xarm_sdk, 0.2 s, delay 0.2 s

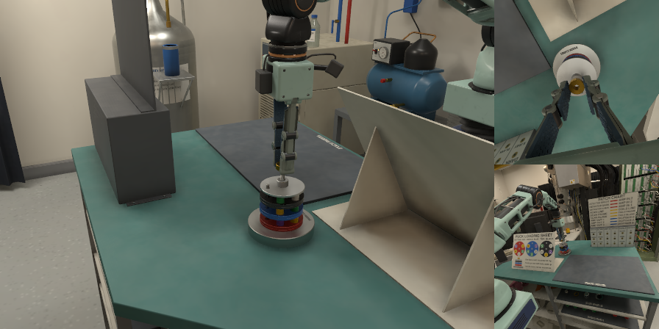R 697 59 153, 0 -1 -100, 20 98 -1, 26. Base. Camera 1080 687 470, -40 -82 -41, -90 44 0
arm.set_servo_cartesian([696.7, 59.0, 153.4, -179.7, 0.1, 168.3])
arm.set_gripper_position(158)
base.move(0.0, 0.0, 0.0)

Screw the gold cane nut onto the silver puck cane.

arm.set_servo_cartesian([697.1, 58.2, 140.7, -179.7, 0.1, 168.3])
arm.set_gripper_position(98)
